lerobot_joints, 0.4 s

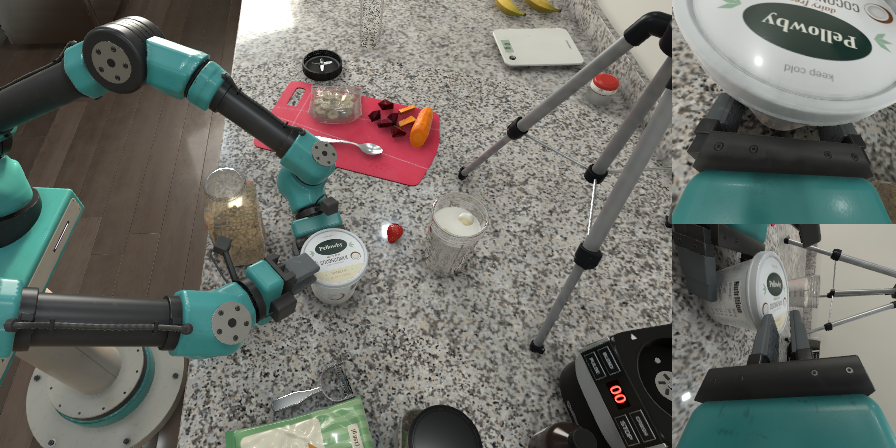R joints -3 41 84 90 30 -35, 771 -77 136, 68 67 -29, 21 20 96, 17. L joints -7 60 64 65 44 70, 805 -9 24, 36 -86 -37, -92 -38 0, 88. Camera 841 -437 782, -3 57 -82, 100 6 0
{"right_j1.pos": -3.4, "right_j2.pos": 41.4, "right_j3.pos": 84.1, "right_j4.pos": 90.1, "right_j5.pos": 29.6, "right_j6.pos": -35.5, "right_grip.pos": 18, "left_j1.pos": -6.6, "left_j2.pos": 59.7, "left_j3.pos": 64.2, "left_j4.pos": 65.1, "left_j5.pos": 44.3, "left_j6.pos": 69.6, "left_grip.pos": 94}

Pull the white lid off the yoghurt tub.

{"right_j1.pos": -6.6, "right_j2.pos": 40.7, "right_j3.pos": 82.3, "right_j4.pos": 71.9, "right_j5.pos": 23.7, "right_j6.pos": -16.2, "right_grip.pos": 18, "left_j1.pos": -6.5, "left_j2.pos": 59.6, "left_j3.pos": 64.2, "left_j4.pos": 65.4, "left_j5.pos": 44.4, "left_j6.pos": 69.4, "left_grip.pos": 86}
